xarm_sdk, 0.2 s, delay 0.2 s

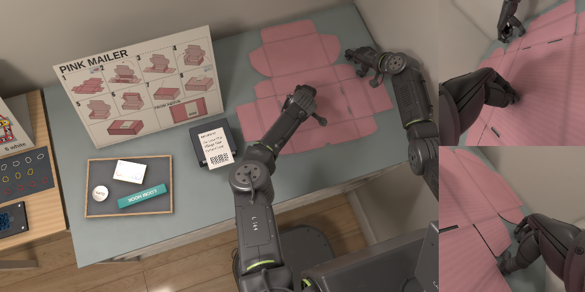R 649 -362 802, 14 4 -99, 95 29 14, 27, tips 13 12 91, 13 67 92, 5 36 62, -8 33 55, -18 32 50. L 566 -148 811, 1 -1 -100, -71 71 -1, 0, tips 11 -46 100, 17 -33 102, 3 -35 102, -10 -41 102, -23 -44 92. Base. Camera 202 270 1888, 28 -10 -95, -32 -95 0
right.set_servo_cartesian([648.8, -362.3, 801.6, 171.7, 0.0, 106.9])
right.set_gripper_position(286)
right.move_thumb(13.2, 12.0, 90.5)
right.move_index(13.0, 67.0, 91.6)
right.move_middle(4.9, 36.5, 62.3)
right.move_ring(-8.3, 33.5, 55.3)
right.move_little(-18.3, 32.5, 49.7)
left.set_servo_cartesian([565.9, -147.9, 811.3, -179.3, -0.1, -135.1])
left.set_gripper_position(0)
left.move_thumb(11.5, -45.9, 99.6)
left.move_index(16.8, -33.2, 101.6)
left.move_middle(3.3, -35.5, 101.5)
left.move_ring(-10.1, -41.0, 101.7)
left.move_little(-22.6, -43.7, 91.7)
base.move(0.0, 0.0, 0.0)

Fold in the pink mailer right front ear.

right.set_servo_cartesian([651.3, -354.0, 803.4, 171.6, -1.1, 107.1])
right.move_thumb(13.1, 11.6, 91.0)
right.move_index(12.9, 67.1, 91.6)
right.move_middle(5.3, 36.7, 62.7)
right.move_ring(-8.3, 33.9, 55.7)
right.move_little(-18.0, 32.5, 50.0)
left.set_servo_cartesian([566.3, -142.2, 799.1, -179.9, 0.2, -134.9])
left.move_thumb(14.5, -57.1, 94.4)
left.move_index(17.5, -30.4, 98.4)
left.move_middle(3.7, -35.2, 101.4)
left.move_ring(-10.3, -42.3, 102.3)
left.move_little(-23.1, -44.4, 91.7)
base.move(-0.1, 0.2, 0.0)
